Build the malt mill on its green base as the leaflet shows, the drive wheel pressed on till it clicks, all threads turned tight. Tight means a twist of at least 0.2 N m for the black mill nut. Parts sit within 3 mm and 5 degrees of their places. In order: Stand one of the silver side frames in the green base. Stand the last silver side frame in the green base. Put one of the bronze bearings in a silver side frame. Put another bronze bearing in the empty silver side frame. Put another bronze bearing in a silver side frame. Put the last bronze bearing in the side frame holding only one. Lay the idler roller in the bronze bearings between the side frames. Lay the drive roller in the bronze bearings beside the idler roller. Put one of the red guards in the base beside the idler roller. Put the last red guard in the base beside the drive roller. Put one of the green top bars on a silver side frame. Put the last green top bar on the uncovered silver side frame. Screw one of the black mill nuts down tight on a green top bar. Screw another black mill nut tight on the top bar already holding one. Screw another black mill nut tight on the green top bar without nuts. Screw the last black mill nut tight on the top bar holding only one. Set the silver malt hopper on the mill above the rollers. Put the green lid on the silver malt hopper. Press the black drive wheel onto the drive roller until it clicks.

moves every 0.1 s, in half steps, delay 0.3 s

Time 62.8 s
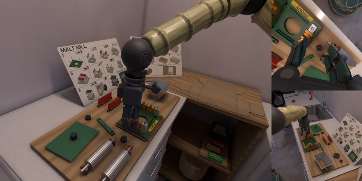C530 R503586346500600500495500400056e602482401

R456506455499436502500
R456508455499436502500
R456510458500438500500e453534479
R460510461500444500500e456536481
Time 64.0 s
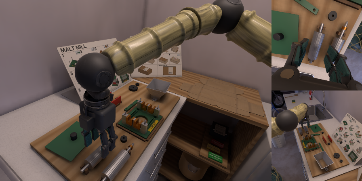C530 R482592325501600500586499449056e577499391

hold
hold
R502500501
hold
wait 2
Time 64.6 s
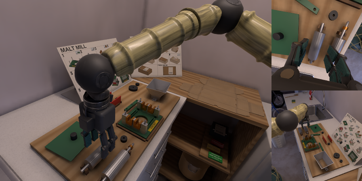C530 R482592325501600500586499449056e576500391

R498516499
R497534500e490520503
R497542500500498500500e489526504
R497536500e492520504
R500524500
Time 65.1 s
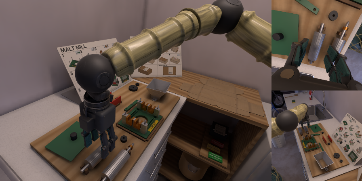C530 R482593325501600500586499448056e576500391

R501516498
R500508500
R500504500
hold
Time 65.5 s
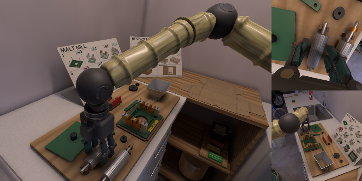C530 R481601325501600500586499449056e574504392

hold
hold
R498500499500500500460
R500500500500500500460
R500500500500500500460
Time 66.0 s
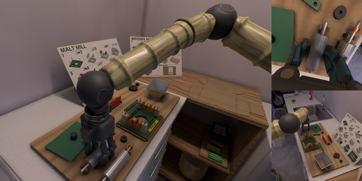C530 R481602325501600500586499449056e574505392

R500500500500500500464
hold
hold
R501488498
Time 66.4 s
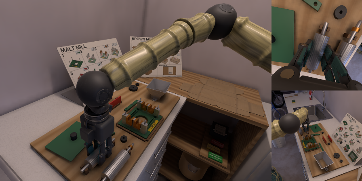C530 R481602325501600500586499449035e574505392

R501468498
R509440512e523476510
R524422531e543468526
R540422556e562468541
R550438575e572474551
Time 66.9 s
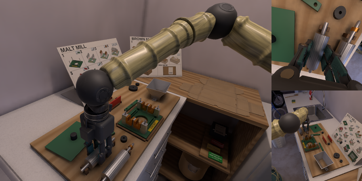C530 R481600325501600500586499449035e575503391

R556458587e578484556
R559470590e581488556
R561478591e582494554
R561478591e583498553
